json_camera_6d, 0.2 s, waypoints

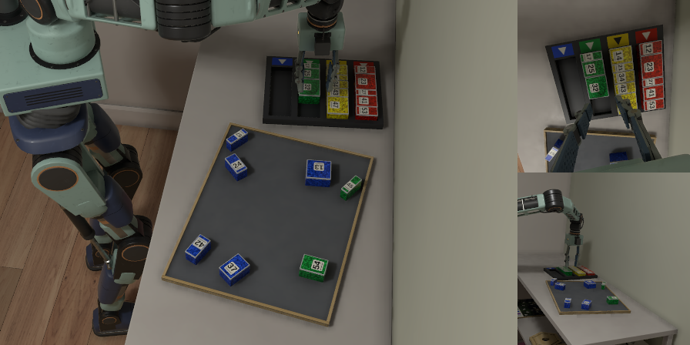R 130 -207 1691, -1 62 79, 100 -3 4, 53. Base. Camera 1288, 2 -62 -79
{"arm": {"position": [0.130, -0.207, 1.691], "rotation": [-0.048, -0.788, 0.614, 0.999, -0.029, 0.040], "gripper": 0.053}, "base": [0.000, 0.000, 0.000]}

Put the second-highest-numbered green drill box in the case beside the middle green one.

{"arm": {"position": [0.144, -0.172, 1.652], "rotation": [-0.195, -0.775, 0.601, 0.981, -0.145, 0.130], "gripper": 0.062}, "base": [0.000, 0.000, 0.000]}
